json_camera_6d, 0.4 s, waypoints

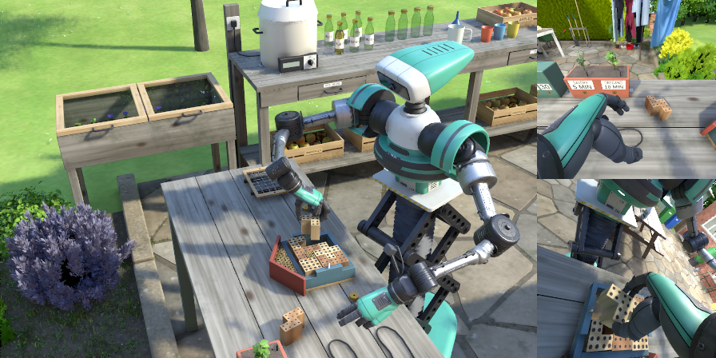R 141 125 1904, 3 86 52, 100 -1 -3, 54, tips 16 10 124, 24 80 125, 6 79 125, -10 43 56, -22 41 51. L 231 357 1549, -31 46 83, 81 -32 49, 73, tips 15 -2 124, 24 -90 125, 6 -91 125, -10 -40 66, -21 -39 60. Base. Camera 1263, -4 -85 -52
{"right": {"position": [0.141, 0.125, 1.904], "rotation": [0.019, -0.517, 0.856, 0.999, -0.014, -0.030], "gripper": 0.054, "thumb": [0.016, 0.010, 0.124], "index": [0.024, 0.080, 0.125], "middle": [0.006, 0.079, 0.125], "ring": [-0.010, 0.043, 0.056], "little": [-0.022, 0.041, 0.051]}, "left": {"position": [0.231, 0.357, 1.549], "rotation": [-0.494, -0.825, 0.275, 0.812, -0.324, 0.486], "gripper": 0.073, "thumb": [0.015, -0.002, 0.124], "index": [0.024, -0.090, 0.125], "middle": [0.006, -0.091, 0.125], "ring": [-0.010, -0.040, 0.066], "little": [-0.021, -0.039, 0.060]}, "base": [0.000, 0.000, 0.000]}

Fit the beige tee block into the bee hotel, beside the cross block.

{"right": {"position": [0.179, 0.133, 1.917], "rotation": [-0.272, -0.488, 0.829, 0.962, -0.163, 0.220], "gripper": 0.040, "thumb": [0.016, 0.026, 0.123], "index": [0.023, 0.072, 0.125], "middle": [0.006, 0.071, 0.123], "ring": [-0.010, 0.042, 0.056], "little": [-0.021, 0.041, 0.051]}, "left": {"position": [0.231, 0.357, 1.549], "rotation": [-0.494, -0.825, 0.275, 0.812, -0.324, 0.486], "gripper": 0.074, "thumb": [0.015, -0.002, 0.124], "index": [0.024, -0.091, 0.125], "middle": [0.006, -0.090, 0.125], "ring": [-0.010, -0.040, 0.066], "little": [-0.021, -0.039, 0.060]}, "base": [0.000, 0.000, 0.000]}
